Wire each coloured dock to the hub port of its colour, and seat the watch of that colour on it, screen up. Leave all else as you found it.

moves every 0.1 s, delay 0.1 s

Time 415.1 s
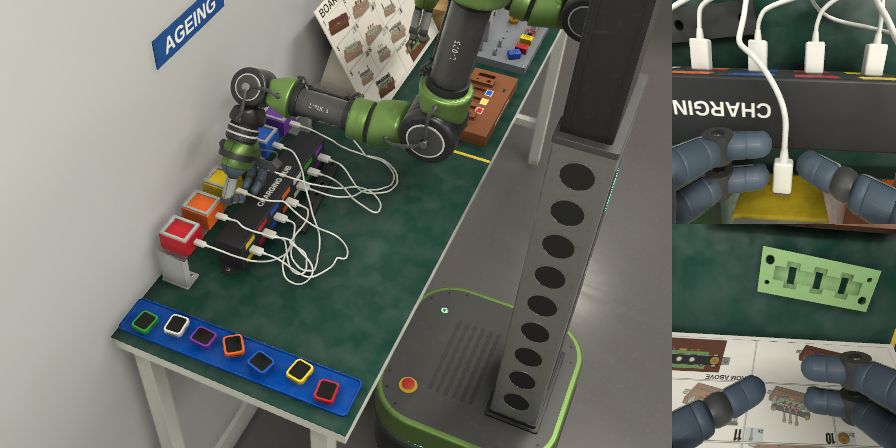C545 R549778679492600502471500404022t500480630i512519631m488519631e626727623 L455793560502600503451504413014t500515629i512485631m488485631e542730540

Lt500495500i500505500m500505500
Lt500497500i500505500m500505500
Lt500501500i500505500m500500499
Li500505500m500500499
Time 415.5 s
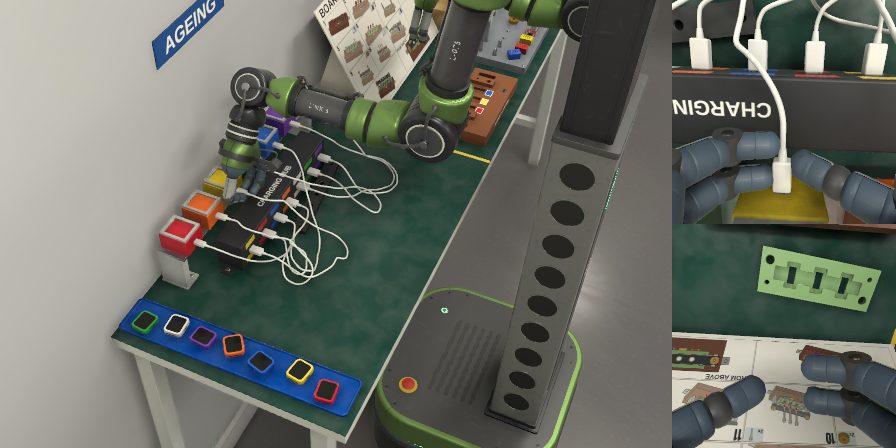C545 R549778679492600502471500404022t500480630i512519631m488519631e626727623 L455793560502600503451504413008t500514630i512490631m488488631e542730540

Li500503499
Lt500490495i500505497m500507497
Lt500483489i500510493m500513494
Lt500478483i500514489m500517490
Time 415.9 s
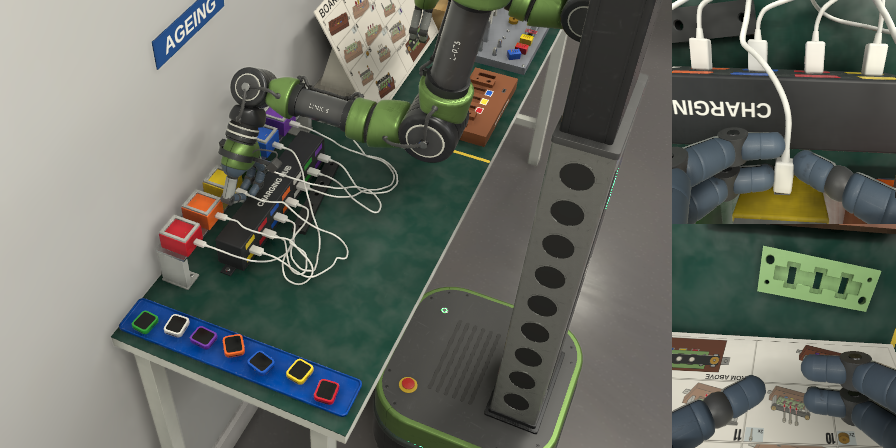C545 R549778679492600502471500404022t500480630i512519631m488519631e626727623 L455793560502600503451504413004t500511629i512492630m488489630e542730540

L500499501500499500500t500480484i500514490
L498499502
L496499503t500484489i500512493m500514492
L493498504500499500500t500485490i500511494m500513493
